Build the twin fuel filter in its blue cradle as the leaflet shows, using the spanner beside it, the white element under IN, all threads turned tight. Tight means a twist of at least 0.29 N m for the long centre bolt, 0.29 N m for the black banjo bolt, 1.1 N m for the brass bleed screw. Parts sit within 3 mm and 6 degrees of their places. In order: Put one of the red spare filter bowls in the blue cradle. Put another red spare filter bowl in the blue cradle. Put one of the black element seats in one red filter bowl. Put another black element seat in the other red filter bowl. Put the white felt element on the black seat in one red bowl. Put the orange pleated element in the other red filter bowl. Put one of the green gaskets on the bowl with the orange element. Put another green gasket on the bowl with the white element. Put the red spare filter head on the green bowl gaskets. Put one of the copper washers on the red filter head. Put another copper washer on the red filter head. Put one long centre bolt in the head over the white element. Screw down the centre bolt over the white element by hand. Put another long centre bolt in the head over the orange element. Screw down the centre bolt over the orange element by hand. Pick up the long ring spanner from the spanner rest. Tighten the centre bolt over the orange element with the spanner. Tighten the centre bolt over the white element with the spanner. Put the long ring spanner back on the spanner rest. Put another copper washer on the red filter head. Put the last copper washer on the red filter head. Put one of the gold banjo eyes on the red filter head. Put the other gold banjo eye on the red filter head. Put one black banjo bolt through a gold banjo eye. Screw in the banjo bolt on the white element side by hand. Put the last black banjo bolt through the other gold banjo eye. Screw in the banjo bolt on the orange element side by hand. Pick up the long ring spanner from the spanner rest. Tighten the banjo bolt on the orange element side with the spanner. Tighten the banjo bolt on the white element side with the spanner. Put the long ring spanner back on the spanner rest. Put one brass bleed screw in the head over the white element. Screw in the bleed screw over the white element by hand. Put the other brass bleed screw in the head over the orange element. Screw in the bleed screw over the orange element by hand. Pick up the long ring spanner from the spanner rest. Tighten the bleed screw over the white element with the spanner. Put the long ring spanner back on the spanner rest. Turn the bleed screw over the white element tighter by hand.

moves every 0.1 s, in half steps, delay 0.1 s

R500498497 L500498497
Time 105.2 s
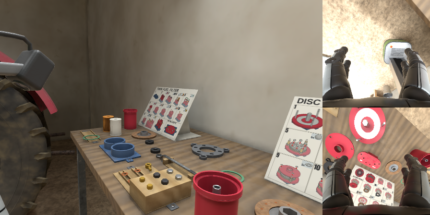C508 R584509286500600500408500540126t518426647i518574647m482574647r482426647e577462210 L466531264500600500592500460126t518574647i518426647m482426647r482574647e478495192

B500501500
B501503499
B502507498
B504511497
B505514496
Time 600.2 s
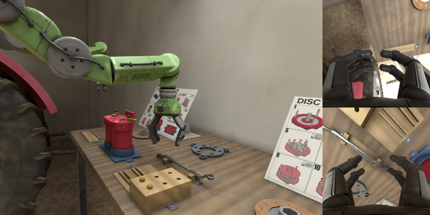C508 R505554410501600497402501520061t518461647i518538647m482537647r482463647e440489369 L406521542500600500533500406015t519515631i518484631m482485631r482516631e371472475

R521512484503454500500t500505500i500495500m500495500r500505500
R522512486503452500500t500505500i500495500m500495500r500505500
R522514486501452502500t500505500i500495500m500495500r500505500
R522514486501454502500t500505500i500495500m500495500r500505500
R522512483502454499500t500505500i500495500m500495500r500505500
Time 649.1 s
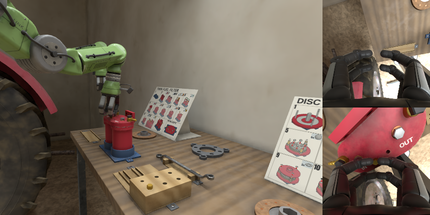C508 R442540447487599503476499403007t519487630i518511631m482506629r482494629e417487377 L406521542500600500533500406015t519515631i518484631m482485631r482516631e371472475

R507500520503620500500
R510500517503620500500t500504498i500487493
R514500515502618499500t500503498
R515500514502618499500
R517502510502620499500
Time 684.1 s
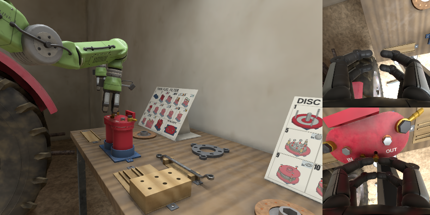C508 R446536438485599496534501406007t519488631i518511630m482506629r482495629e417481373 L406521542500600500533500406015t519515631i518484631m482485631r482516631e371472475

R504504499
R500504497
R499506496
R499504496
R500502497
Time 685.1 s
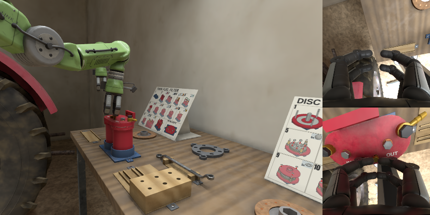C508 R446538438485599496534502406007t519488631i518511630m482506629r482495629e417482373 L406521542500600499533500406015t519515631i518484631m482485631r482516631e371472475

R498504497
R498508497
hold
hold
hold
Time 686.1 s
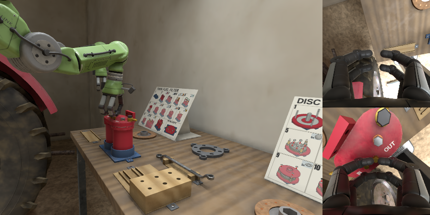C508 R446539441488599506459500409007t518488631i518511630m482506629r482495629e416487371 L405521542500600499533500406015t519515631i518484631m482485631r482516631e371472475

R510500510500620500500
R513500508500620500500
R515500506501620502500
R517500502501620502500
R519500498500620500500
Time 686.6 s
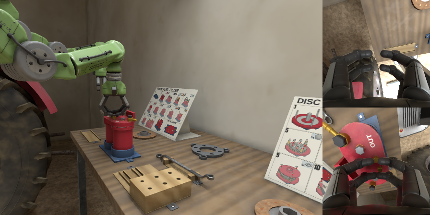C508 R450539444499599514400500494007t518488631i518511630m482506629r482495629e414492369 L405521542500600500533500406015t519515631i518484631m482485631r482516631e371472475

R518500494500620500500
R518500491500620500500
R516500488500620500500
R514500485499620498500
R511500482499620498500
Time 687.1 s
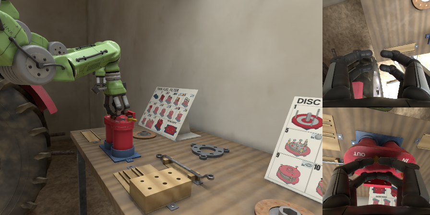C508 R454539442512599507449500586007t518488631i518512630m482506629r482495629e413494370 L405521542500600499533500406015t519515631i518484631m482485631r482516631e371472475

R508500481500620500500
R504500479500620500500
R502500479499620498500
R497500480499620498500
R494500482500612500500t501505497i500491494m500494496r500506496
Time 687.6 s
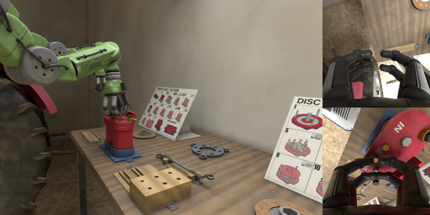C508 R454539437512599493552500585007t518488631i518511630m482506629r482495629e414494373 L405521542500600499533500406015t519515631i518484631m482485631r482516631e371472475

R496500488500572500500t500502499i500497498m500498499r500502499
R500500493500528500500t500499500i500501500m500501500r500499500
Ri500502500
Rt500498500i500503501m500502500r500498500
Rt500497500i500504500m500502500r500498500
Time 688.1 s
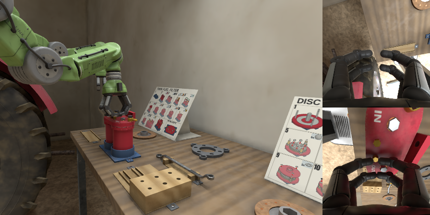C508 R454539436509599490577499564009t518487631i518513630m482508629r482493630e415494374 L406521542500600500533500406015t519515631i518484631m482485631r482516631e371472474

Rt500496500m500503500r500497500
Rt500498500i500501500m500505500r500494500
Rt500500499m500505501r500494501
hold
R500498497500492500500
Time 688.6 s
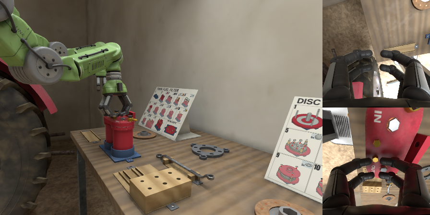C508 R454539436509599490577500564014t518484631i518515630m482513630r482487630e415494374 L406521542500600499533500406015t519515631i518484631m482485631r482516631e371472474

R504498502500452500500t500501500
R506498508500408500500r500499500
R506500511500386500500m500501500
R502500513500380500500
R500498513500380500500
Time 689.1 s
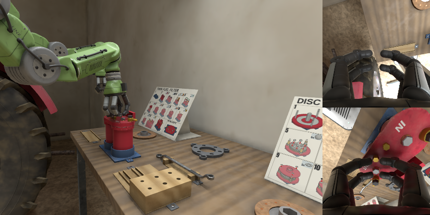C508 R455539439514599499510500600013t518485631i518515630m482515630r482485631e414494372 L406521542500600499533500406015t519515631i518484631m482485631r482516631e371472474

R497498512500380500500
R494498512500380500500
R490500510500382500500
R487498510501382502500
R485498506501380502500
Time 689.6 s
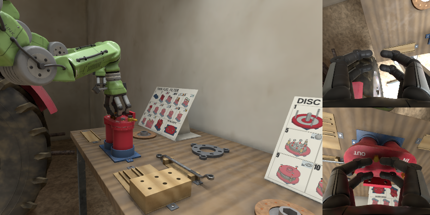C508 R453539443508599511417500555013t518485631i518515630m482515630r482485631e414494369 L406521542500600499533500406015t519515631i518484631m482485631r482516631e371472475

R484498502503380500500
R483500498502380499500
R482500493500380500500
R483498490500380500500
R486498488500380500500
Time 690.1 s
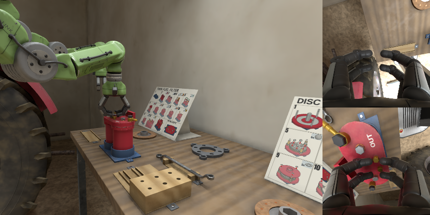C508 R448539443493599512413500451013t518485631i518515630m482515630r482485631e415491369 L406521542500600500533500406015t519515631i518484631m482485631r482516631e371472475

R489498486500380500500e510472513
R491498484500380500500e510468513
R493498480500380500500
R496498481500380500500
R501500482500380500500
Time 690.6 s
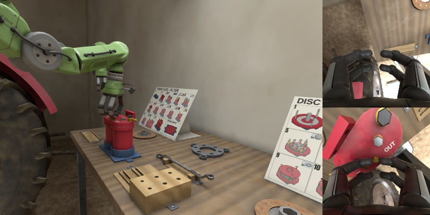C508 R446539439487599498514500401013t518485631i518515630m482515630r482485631e417484372 L406521542500600499533500406015t519515631i518484631m482485631r482516631e371472475

R506500481500380500500
R507498482501380502500
R509498486500380500500
R512498489500388500500t500503500i500497500m500497500r500503500
R508498491500428500500t500505500i500495500m500495500r500505500
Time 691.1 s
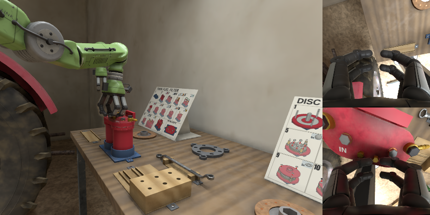C508 R449539436494599488589500455012t518486631i518514630m482515630r482486631e417478375 L406521542500600499533500406015t519515631i518484631m482485631r482516631e371472474

hold
Rt500499500i500495500m500495500r500505500
Ri500499500m500495500r500505500
Rm500495500r500505500
Ri500501500m500495500r500505500
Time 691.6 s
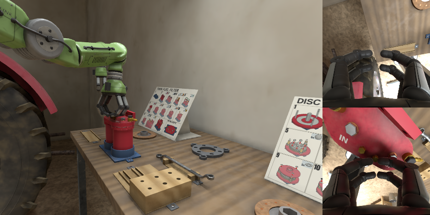C508 R449539435495599487594500466008t518486631i518510631m482507631r482493631e416477374 L406521542500600499533500406015t519515631i518484631m482485631r482516631e371472475

Rt500504499i500495498m500497498r500503498
Rt500507497i500491495m500493495r500507495
Rt500501500i500498500m500497499r500502499
Rt500503498i500495497m500496498r500505498
Rt500506497i500491495m500492496r500508496
Rt500508495i500489493m500489493r500511493
Rr500511493
Ri500488493
Rm500489494
hold
R499500498500508500500
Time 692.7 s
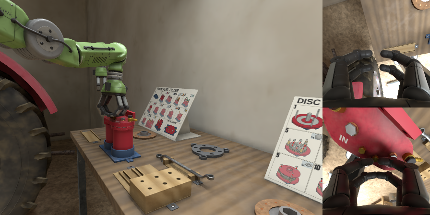C508 R449539435495599487594500465007t518487631i518511631m482506630r482494631e416477374 L406521542500600499533500406015t519515631i518484631m482485631r482516631e371472474

R493500500500548500500
R488500504500592500500
R489500508500614500500
R491500512500618500500
R492500513502620499500
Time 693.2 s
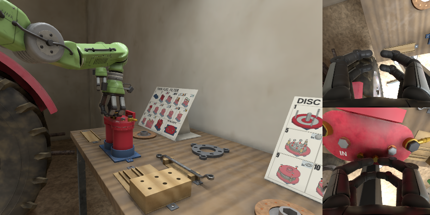C508 R446539437488599494543500410007t518488631i518511631m482506630r482494631e417482374 L405521542500600500533500406015t519515631i518484631m482485631r482516631e371472475

R496500515502620499500
R501500514500620500500
R505500514500620500500
R510500513500620500500
R511500512500620500500
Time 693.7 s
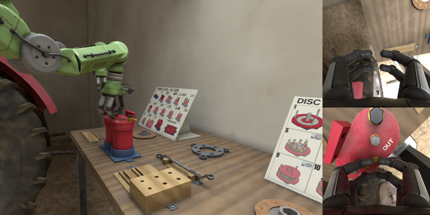C508 R446539442488599507449500414007t518488631i518511631m482506630r482494631e416489370 L405521542500600499533500406015t519515631i518484631m482485631r482516631e371472475

R514500509502620499500
R516500505502620499500
R518500501500620500500
R519500498500620500500
R518500494502620499500
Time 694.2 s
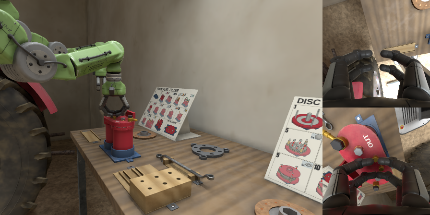C508 R450539444501599513400500506007t518488631i518511631m482506630r482494631e414493369 L405521542500600499533500406015t519515631i518484631m482485631r482516631e371472475

R517500490502620499500
R515500486500620500500
R512500483500620500500
R508500481500620500500
R506500481500618500500
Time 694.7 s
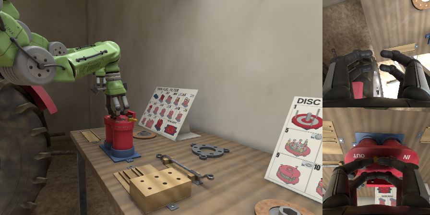C508 R454539442513599506459500591007t518488631i518511631m482506630r482494631e413495370 L405521542500600499533500406015t519515631i518484631m482485631r482516631e371472475

R502500479500618500500
R497500480500620500500
R494500482498620501500
R492500483498612501500t500506497i500490495m500492495r500509495
R493500488500570500500t500502499i500497499m500497499r500503499
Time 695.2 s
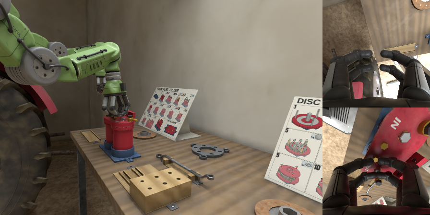C508 R454539437511599492561500579007t518488631i518511631m482506630r482494631e415494374 L406521542500600500533500406015t519515631i518484631m482485631r482516631e371472474

R497500492500528500500t500499500i500501500m500501500r500499500
R499500496500504500500i500502500
Rt500497500i500503500m500502500r500498500
Rt500497500i500503500m500502499r500498499
Rt500496500i500504500m500507500r500493500
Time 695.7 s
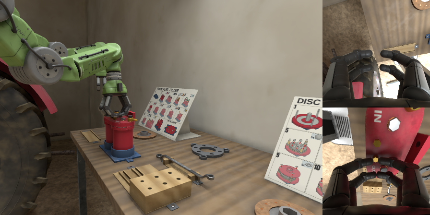C508 R454539436509599489577500564011t518486631i518513631m482508631r482492631e415494374 L406521542500600500533500406015t519515631i518484631m482485631r482516631e371472474

Rt500499500i500502500
Rt500501500r500494500
hold
hold
hold
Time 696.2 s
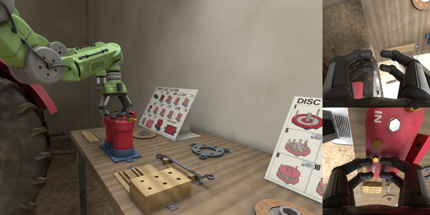C508 R453539436509599489577500564014t518485631i518515631m482514631r482485631e415494374 L406521542500600499533500406015t519515631i518484631m482485631r482516631e371472474

R504498502500452500500t501500500
R508498507500404500500
R507498512500382500500
R502498513500380500500
R498498514502380499500
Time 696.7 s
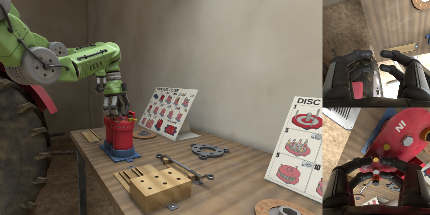C508 R455539439514599498510501599014t519485631i518515631m482514631r482485631e414494372 L406521542500600499533500406015t519515631i518484631m482485631r482516631e371472474

R497500512502380499500
R494500512500380500500
R491498512500380500500
R489498508501382502500
R486498505501382502500
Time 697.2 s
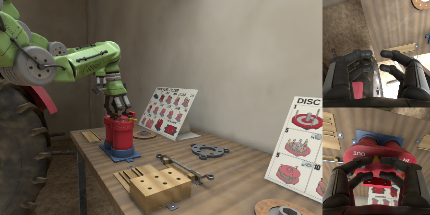C508 R453539443508599512416500555014t519485631i518515631m482514631r482485631e413494369 L406521542500600499533500406015t519515631i518484631m482485631r482516631e371472475

R483500500500380500500
R482498499502380499500
R481498494500380500500
R484498492500380500500
R487498490500380500500e510474510
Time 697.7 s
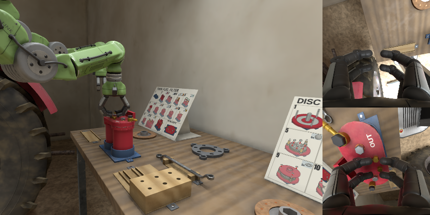C508 R448539443493599512413500451014t519485631i518515631m482514631r482485631e415492369 L406521542500600500533500406015t519515631i518484631m482485631r482516631e371472475

R489500486500380500500
R491500482500380500500
R493498480500380500500
R496496481500380500500
R501498482500380500500
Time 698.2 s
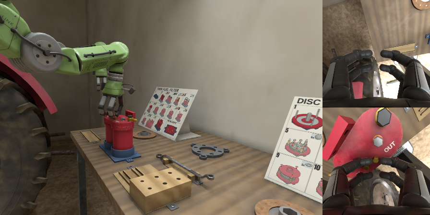C508 R446539439487599499503500400014t519485631i518515631m482514631r482485631e417485372 L406521542500600499533500406015t519515631i518484631m482485631r482516631e371472475

R506500481500380500500
R507500482501380502500
R509498486500380500500
R512498489500388500500t500503500i500496500m500497500r500503500
R508498491500428500500t500505500i500494500m500494500r500505500
